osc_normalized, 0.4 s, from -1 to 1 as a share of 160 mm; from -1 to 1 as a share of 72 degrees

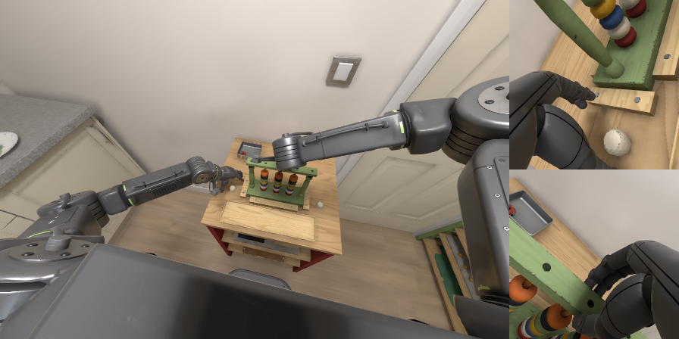R 485 1 1005, 1 -3 -100, 100 0 1, 23, tips 13 22 104, 20 57 105, 6 58 105, -8 36 47, -17 33 45. L 464 187 849, 0 -1 -100, -77 64 0, 81, tips 12 10 103, 20 -89 104, 5 -89 105, -8 -34 55, -18 -33 50. Base. Head 12 54. Camera 125 17 1467, 57 12 -81, 21 -98 0

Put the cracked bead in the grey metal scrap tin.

[0.002, 0.004, -0.056, 0.000, 0.000, 0.000, 0.79, 0.000, 0.000, 0.000, 0.000, 0.000, 0.000, 0.000, 0.000, 0.000, 0.000, 0.000, 0.000, 0.000, 0.000, 0.000, 0.000, 0.000, 0.000, 0.000, 0.000, 0.000, -1.00, 0.000, 0.000, 0.000, 0.000, 0.000, 0.000, 0.000, 0.000, 0.000, 0.000, 0.000, 0.000, 0.000, 0.000, 0.000, 0.000, 0.000, 0.000, 0.000, 0.000]
